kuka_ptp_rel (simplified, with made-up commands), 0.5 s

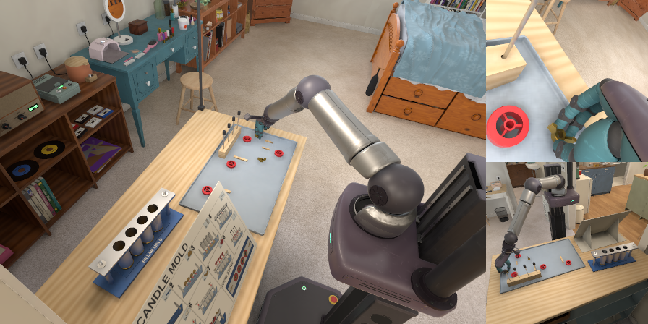R joints 43 80 -10 55 -11 10 31, 520 -538 19, -1 0 -100, 46 -89 0, 6, tips 14 34 124, 24 58 126, 6 54 124, -10 40 59, -21 40 53. Torso joints 859. Base. Camera 279 539 891, 20 -69 -70, -93 -35 8

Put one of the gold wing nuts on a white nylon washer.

PTP_REL {A1 3.59, A2 -10.35, A3 9.87, A4 16.62, A5 -6.87, A6 -8.40, A7 -11.49}
GRIP(0.0)
SET_index({index_x -0.5, index_y -1.5, index_z -0.1})
SET_middle({middle_x 0.5, middle_y -1.5, middle_z -0.7})
SET_ring({ring_x 0.1, ring_y 0.9, ring_z -0.8})
SET_little({little_x -0.2, little_y 1.1, little_z -2.0})
